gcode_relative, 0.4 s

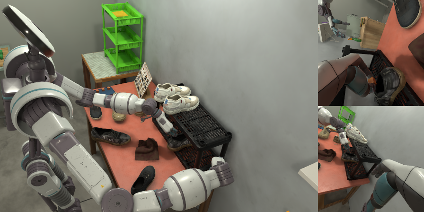R 698 -564 302, 12 13 -98, 70 69 17, 119, tips 21 -12 152, 30 128 154, 6 128 155. L 771 -77 159, 69 0 -72, -1 100 0, 5, tips 22 -42 153, 24 -79 154, 9 -56 78. Base. Camera -20 -1189 1399, 40 69 -61, 88 -46 7

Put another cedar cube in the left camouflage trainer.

T2 G91 G1 X3.1 Y-8.5 Z-16.7 A0.0 B0.0 C1.5 S0.0
